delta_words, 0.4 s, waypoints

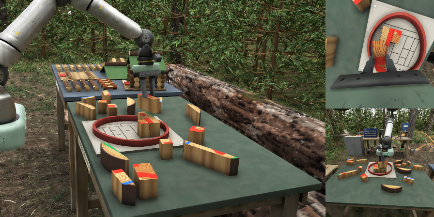R -44 337 1377, 12 99 -13, -75 0 -66, 32. Base. Camera 497, 1 28 96, 100 -4 0

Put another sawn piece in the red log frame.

R left 47 down 8 near 18 cw 20 close 10
